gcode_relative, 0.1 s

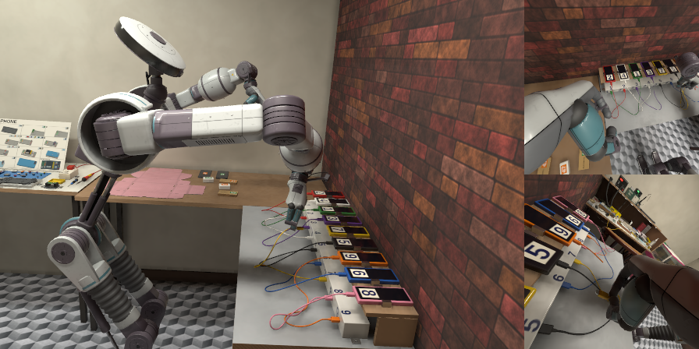R 612 -57 130, -11 -4 -99, -26 -96 7, 0, tips 23 49 134, 28 65 136, 9 56 79. L 452 484 420, -34 -48 -81, -91 -6 42, 9, tips 24 -37 133, 26 -80 135, 9 -54 92. Base. Camera 435 -1366 707, 4 96 -28, 100 -2 6

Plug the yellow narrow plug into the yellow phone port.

T1 G91 G1 X7.3 Y10.0 Z-2.5 A0.3 B0.2 C2.2 S0.0
T2 G91 G1 X0.0 Y0.0 Z0.0 A0.0 B0.0 C0.0 S9.0
